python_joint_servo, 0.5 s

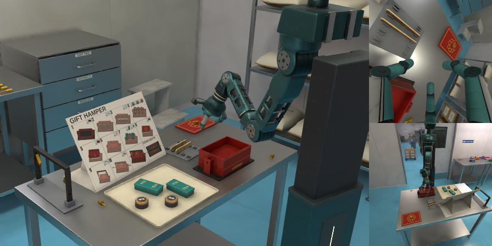R joints 6 20 105 27 -110 61, 573 -27 158, 58 -19 -79, 30 -85 43, 65, tips 0 -49 153, 33 19 153, -31 18 152. Torso joints 786. Base. Camera -916 1076 936, 77 -50 -40, -53 -84 4
arm.servo_j([0.113, 0.343, 1.835, 0.469, -1.914, 1.060])
arm.gripper.move(0.065)
arm.move_thumb(0.000, -0.049, 0.153)
arm.move_index(0.033, 0.019, 0.153)
arm.move_middle(-0.031, 0.018, 0.152)
torso.move(0.786)
base.move(0.000, 0.000, 0.000)

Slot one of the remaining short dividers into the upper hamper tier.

arm.servo_j([0.038, 0.400, 1.694, 0.247, -1.957, 0.515])
arm.gripper.move(0.029)
arm.move_thumb(0.000, -0.026, 0.153)
arm.move_index(0.019, 0.011, 0.153)
arm.move_middle(-0.018, 0.011, 0.152)
